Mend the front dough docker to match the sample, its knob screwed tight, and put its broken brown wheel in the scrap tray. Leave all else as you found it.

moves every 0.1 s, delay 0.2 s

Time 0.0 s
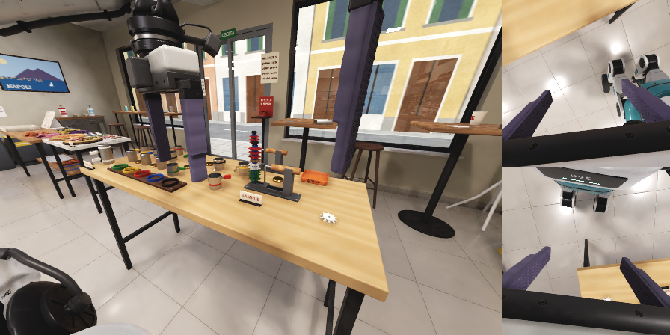C521 R533515275500600500428500569128e552474207 L466528322500600500572500431128e406487286 E544521

hold
R500498500 L500498500
R500493500e500493500 L500493500e500493500
R500487500e500485500 L500486500e500485500
R500481500e500480500 L500481500e500481500
R500476500e499480501 L500477500e501479500
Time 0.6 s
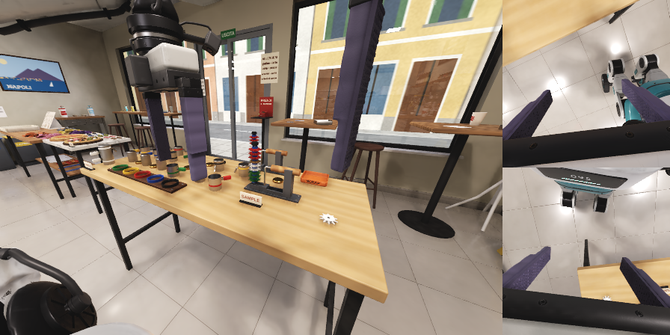C521 R533514275500600500428500569128e552475207 L466528322500600500572500431128e406488286 E544521

R500475500e499480502 L500475500e502478500
R500478500e500480501 L500478500e501479500
R500481500e500480500 L500480500e500480500
R500481500e500480500 L500481500e500481500
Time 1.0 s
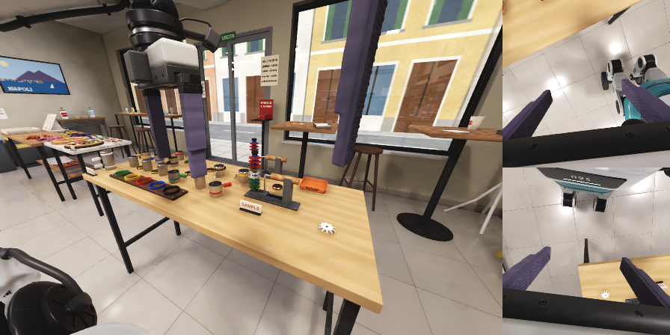C521 R533513274500600500428500569128e552476208 L466527322500600500572500431128e407488286 E544521

R500480500e500480500 L500481500e500481500
R500481500e500480500 L500481500e500480500
R500480500e500480500 L500480500e500480500
R500480500e500480500 L500480500e500480500
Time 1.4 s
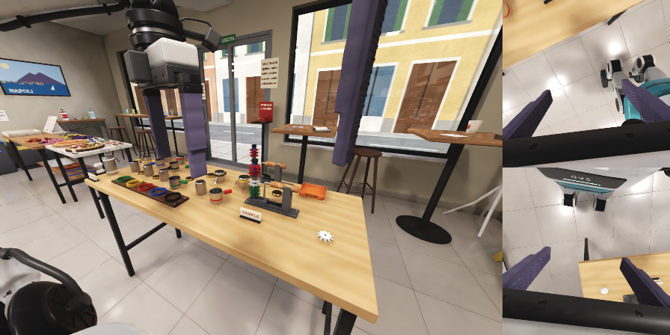C521 R533513274500600500428500569128e552476208 L466527322500600500572500431128e407488286 E544521

R500480500e500480500 L500480500e500480500
R500481500e500480500 L500481500e500480500
R500483500e501480499 L500483500e499481500
R500488500e502481498 L500488500e497484501
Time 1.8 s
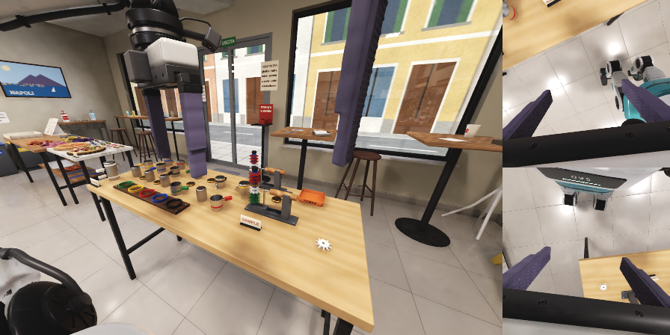C521 R533513274500600500428500569128e552476208 L466527322500600500572500431128e407488286 E544521

Re502489498 L500495500e498491501
R500499500 L500499500
hold
hold
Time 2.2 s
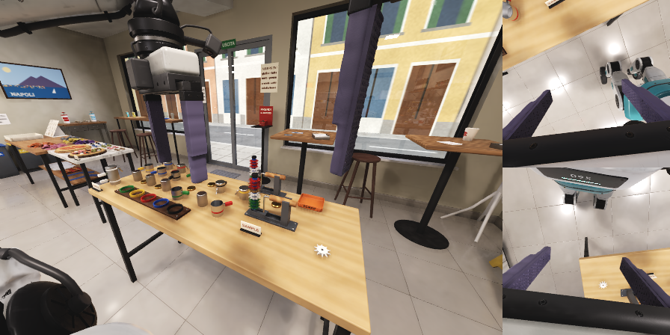C521 R533515274500600500428500569128e553474207 L466529322500600500572500431128e406488286 E544521

hold
hold
B500500503
B501500509
B501500516
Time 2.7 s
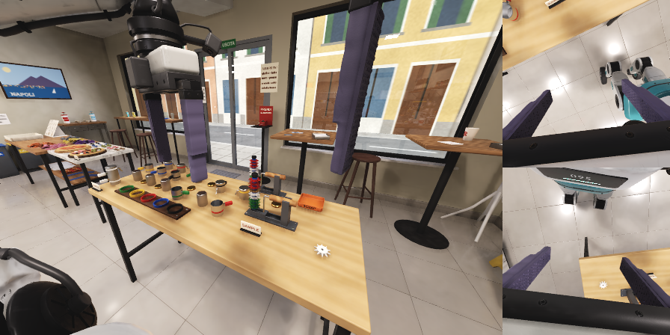C521 R533515274500600500428500569128e552474207 L466528322500600500572500431128e406487286 E544521

B502500523
L499500500 B502500531
B503500538
B503500543
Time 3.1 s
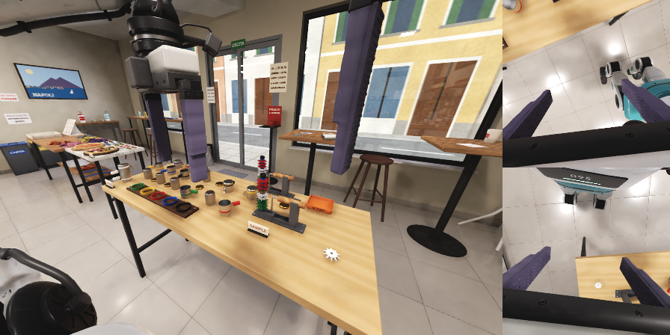C521 R533515274500600500428500569128e552474206 L466528322500600500572500431128e407487287 E544521

B504500549
B504500555
R499500501 B505500561
L499500500 B505501565
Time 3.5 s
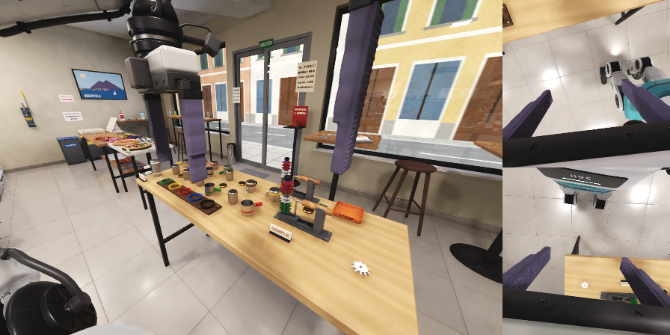C521 R533515274500600500428500569128e552474207 L466528322500600500572500431128e406488286 E544521

B505501569
B505500573
B506500576
L500499499 B506500578
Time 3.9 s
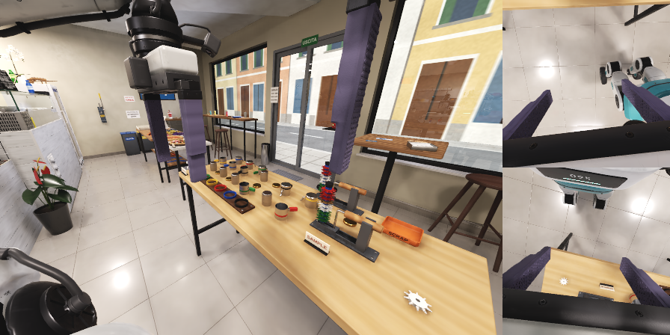C521 R533515275500600500428500569128e552474205 L466528322500600500572500431128e407488288 E544521

B506501579
B506501581
B506501581
B506500581
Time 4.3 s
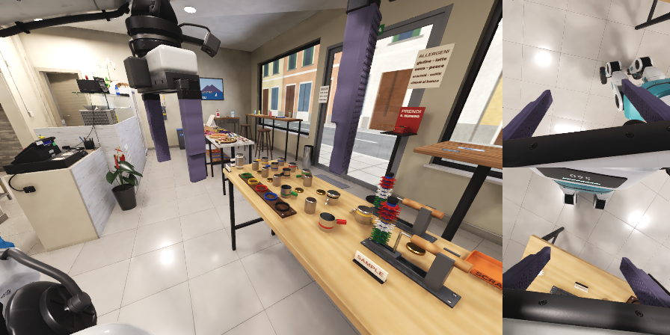C521 R533515275500600500428500569128e552474205 L466528322500600500572500431128e408488288 E544521

B506500580
B506500579
B506501576
B505501573
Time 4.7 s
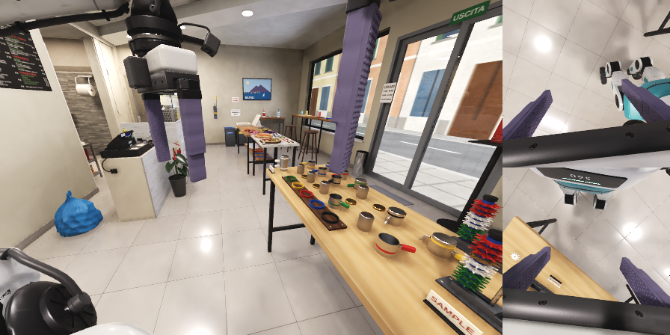C521 R533515275500600500428500569128e552474205 L466528322500600500572500431128e407488288 E544521

B505500570
B505500566
B505500561
B504500556
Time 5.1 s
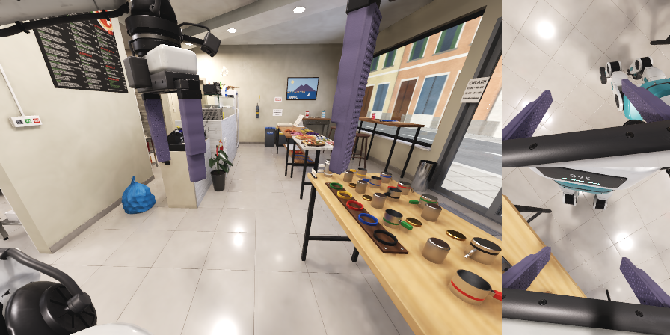C521 R533515275500600500428500569128e552474205 L466528322500600500572500431128e407488288 E544521

B504500551
B503500545
L501500500 B503500539
B502500532
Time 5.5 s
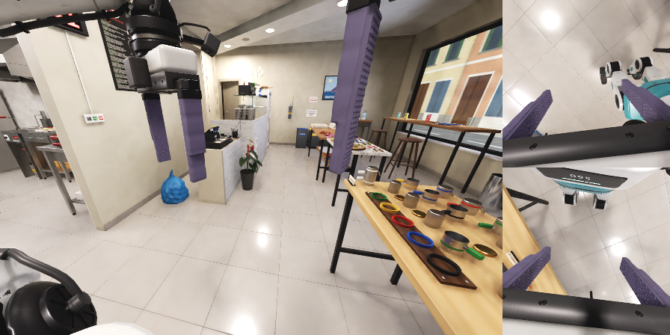C521 R533515275500600500428500569128e552474206 L466528322500600500572500431128e407488287 E544521

B502501525
R501499499 B501500518
L501500501 B501500511
R501500499 B501500503
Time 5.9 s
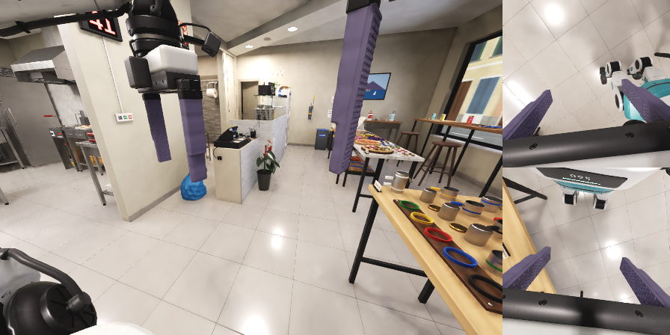C521 R533515275500600500428500569128e552474207 L466528322500600500572500431128e406488286 E544521

B506500493
B514500481
B523499468
B531499457
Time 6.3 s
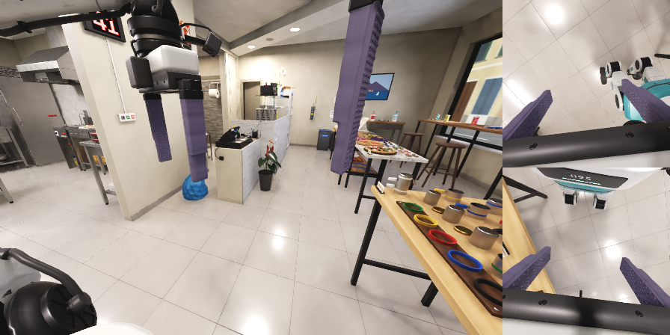C521 R533515274500600500428500569128e553474207 L466528322500600501572500431128e405488285 E544521

B539498447
L502500500 B545498439
B549497433
R502500500 B552496429
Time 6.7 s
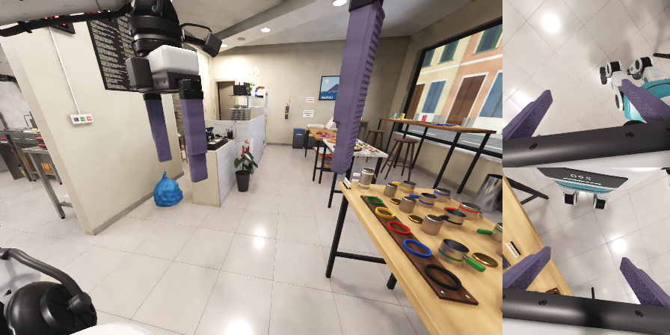C521 R533515274500600500428500569128e551474207 L466528322500600500572500431128e403488282 E544521

B553496426
R501500499 B553496426
B552497428
B549497433
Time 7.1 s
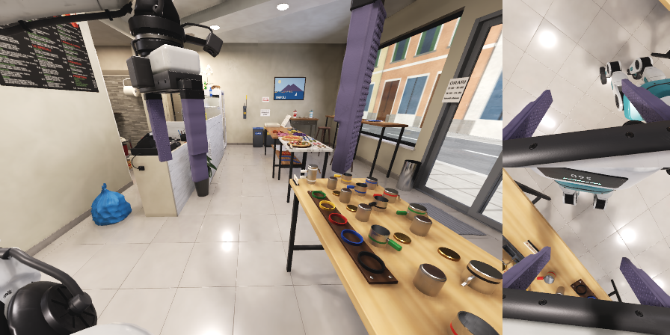C521 R533515274500600500428500569128e551474207 L467528322500600500572500431128e402487281 E544521

B544497439
B538498448
B531499457
B523499468
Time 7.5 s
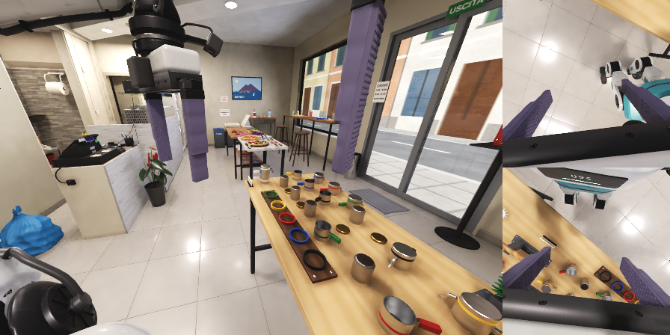C521 R533515274500600500428500569128e551474206 L467528322500600500572500431128e403487282 E544521

L498500499 B514500480
hold
R497499500 L497500499
hold
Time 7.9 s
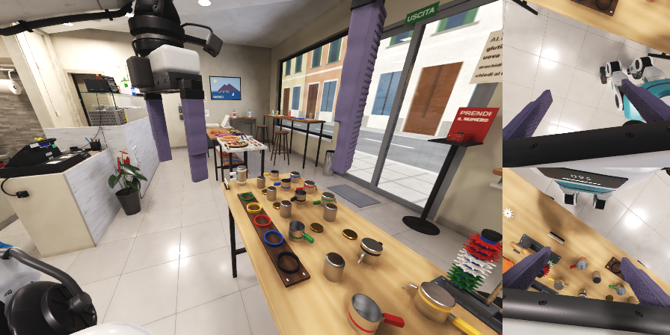C521 R533515274500600500428500569128e552474207 L466528322500600500572500431128e406487286 E544521

R500500500
R502501500
hold
hold
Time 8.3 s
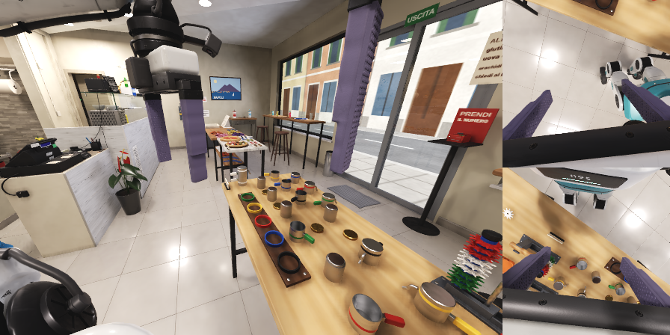C521 R533515275500600500428500569128e552474207 L466528322500600500572500431128e406488286 E544521

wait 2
E498501
E484505
E457515
E424526
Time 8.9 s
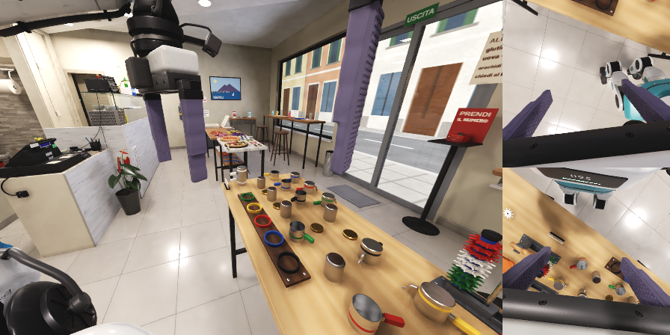C521 R533515275500600500427500569128e553474207 L466528322500600500573500431128e405488285 E543521

E393537
E371544
E361548
E363547
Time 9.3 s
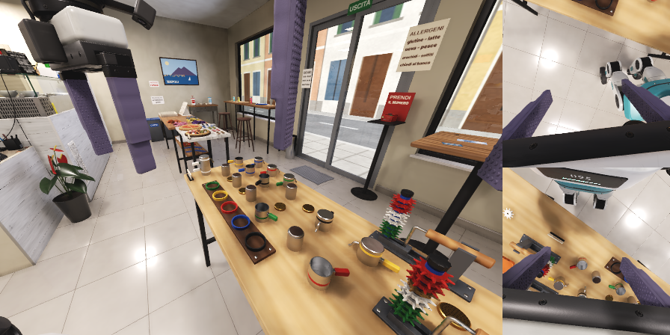C526 R518513282500600500412500547128e556472223 L441526310500600500588500453128e393485258 E528526

E378542
E403533
E438521
hold
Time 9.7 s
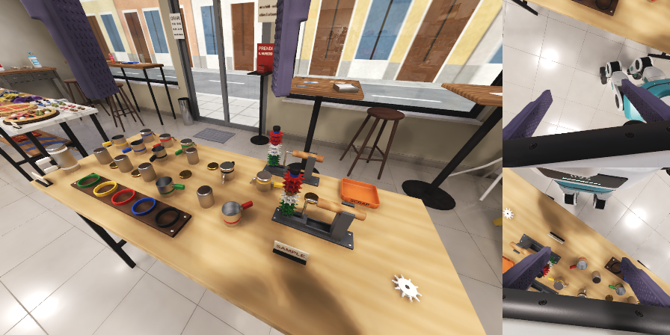C538 R484508285500600500401500489128e548467257 L405522264500600500599500511128e394481195 E494538

hold
hold
hold
hold
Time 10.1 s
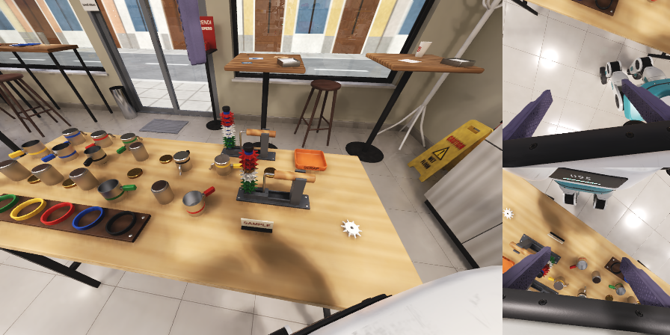C542 R472506281500600500405500468128e541466267 L399520244500600500595500532128e403479174 E481542

hold
R502503505500506500497
R504508511500514500490
R507512518500524500500e509502510
R510516524500532500490
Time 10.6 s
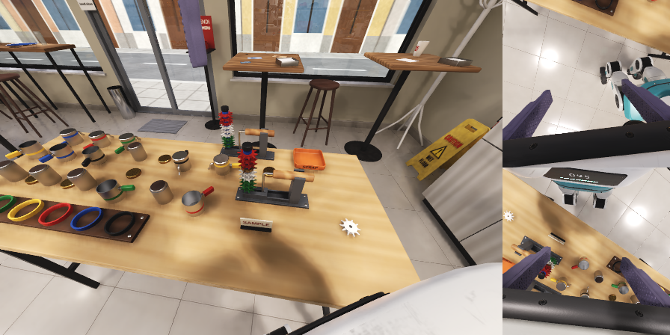C542 R473507283500600500403500474126e541466268 L399520244500600500595500532128e403479174 E481542

R512521531500539500500e513503514
R513524535500545500490e513505517
R514524537500548500500e514507521
R515524537500548500490e514510524
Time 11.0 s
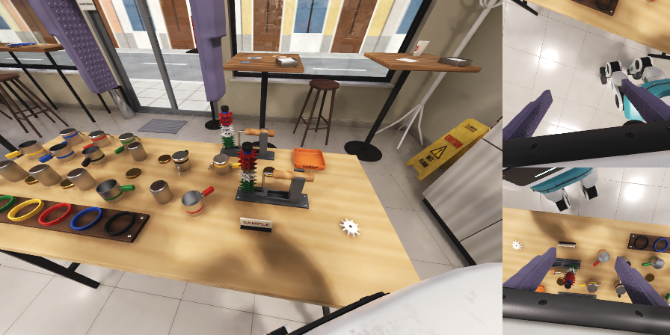C542 R478517296500600500407500536098e547467275 L399520244500600500595500532128e403479173 E481542

R515525537500548500500e513511522
R514525537501549500490e510510519
R514524537501549500500e509511518
R514525537500548500490e507511517
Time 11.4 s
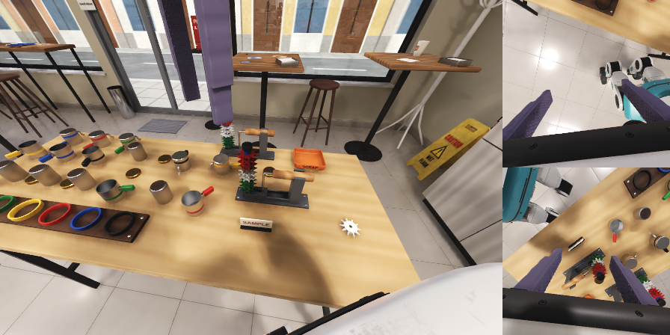C542 R484527311500600499448501585079e552471282 L399520244500600500595500532128e403479173 E481542

R514525537500548500500e507513519
R514524536501547500492e506513519
R513522534501544500500e506515518
R512521530500540500495e505516518
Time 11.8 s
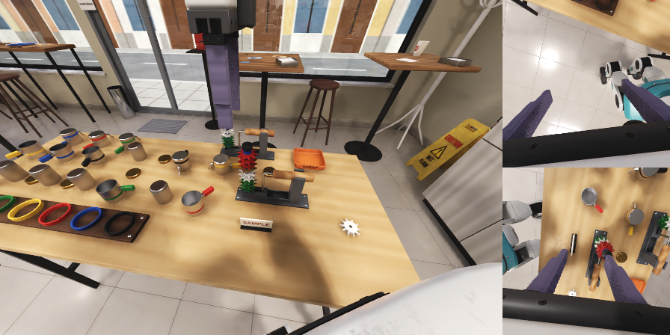C542 R490538327500600499520501598060e555476291 L399520244500600500595500532128e403479173 E481542

R510522525500532500500e504514515
R507523519501525500500e505514514
R504521510501515500500e505510510
R502516504e503505505
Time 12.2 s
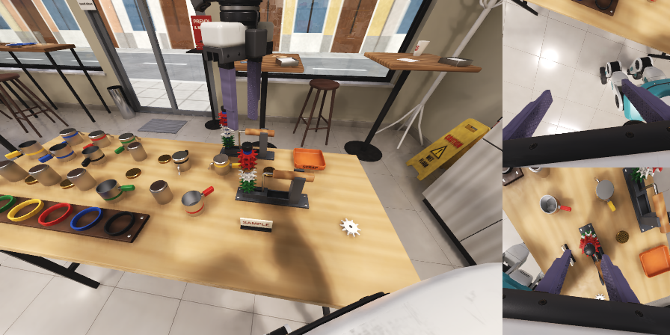C542 R495548340500600499569501572055e558483298 L399520244500600500595500532128e403479173 E481542

R500508501500501500500e501502502
hold
hold
hold
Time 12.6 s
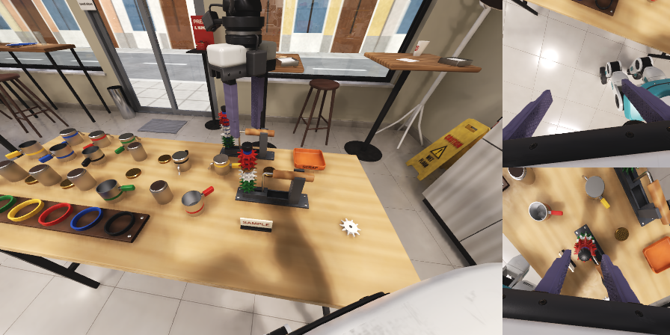C542 R496554342500600499575501566055e559486302 L399520244500600500595500532128e403479173 E481542

R500501499500510500500
R500503499500521500497e502503502
R500504499500533500500e503503503
R501505499500542499500e503502502
R501506498500546499500e502500500
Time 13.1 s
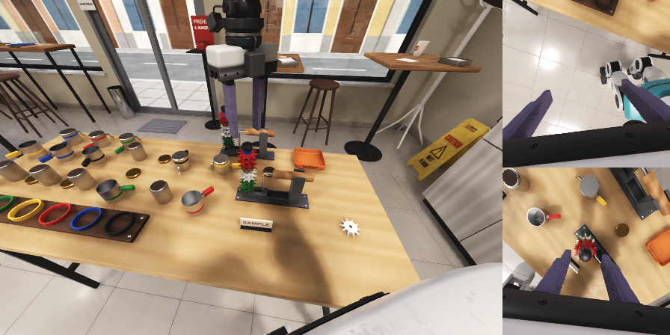C542 R496554342500600500585501553055e559487302 L399520244500600500595500532128e403479174 E481542

R501506497500548500497e503501500
R501505498500549500500e504502501
R501506498500548500500e502501501
R500507498500548500500e502501501
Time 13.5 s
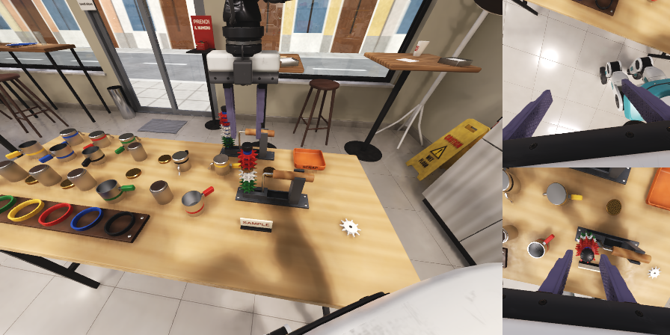C542 R496557341500600500599500487049e560487302 L399520244500600500595500532128e403479173 E481542

R500507499500548500494e501501500
R501509499500548500500e502504503
R501510499500546500496e501502502
R500512499500538500500
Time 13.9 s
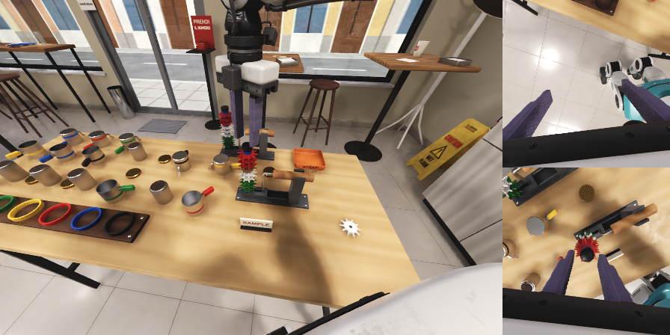C542 R496560340500600500564500423043e561488303 L399520244500600500595500532128e403479173 E481542

R500512499500528500500
R500507500500515500500
hold
hold
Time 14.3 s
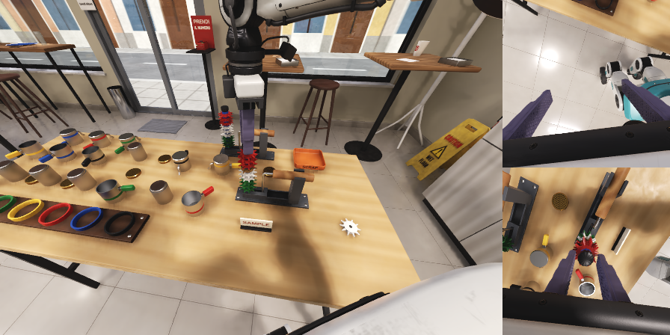C542 R496565340500600500511500401039e561488303 L399520244500600500595500532128e403479173 E481542

R500499500500500500500
R500499500500500500461
R500499500
hold
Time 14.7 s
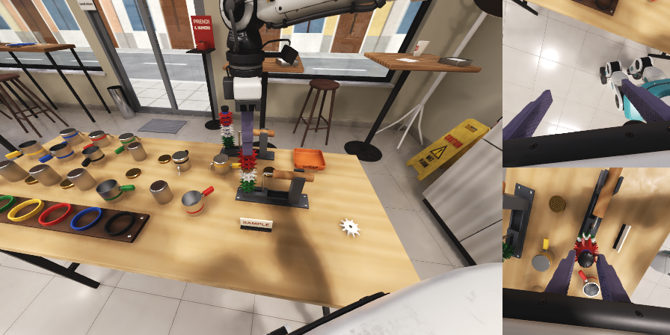C542 R496565340500600500507500400039e561488303 L399520244500600500595500532128e403479173 E481542

hold
R500500500500496500500
R500500500500477500500
R500500500500457500500
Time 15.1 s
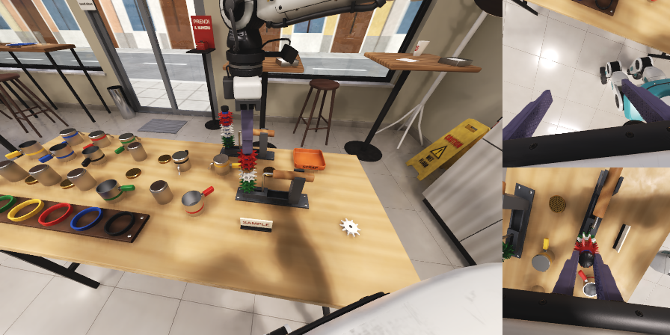C542 R496565340500600500509500400027e561488303 L399520244500600500595500532128e403479173 E481542

R500500501500448500500
R500500501500446500500
R500500500500446500500
R500500500500446500500
